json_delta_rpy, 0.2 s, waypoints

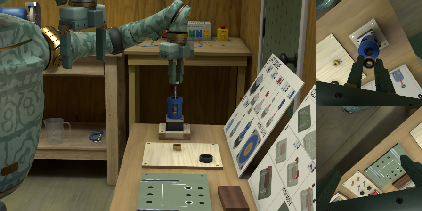R 412 16 338, 0 0 -100, 0 100 0, 110. L 367 523 187, -1 -1 -100, 28 96 -1, 21. Base. Camera 1180 -915 565, -50 82 -27, 85 52 1

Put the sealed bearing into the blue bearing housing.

{"right": {"position": {"x": -0.1, "y": 0.1, "z": 0.0}}, "left": {"position": {"x": -0.1, "y": -0.6, "z": -0.3}, "grip": 0.00}}
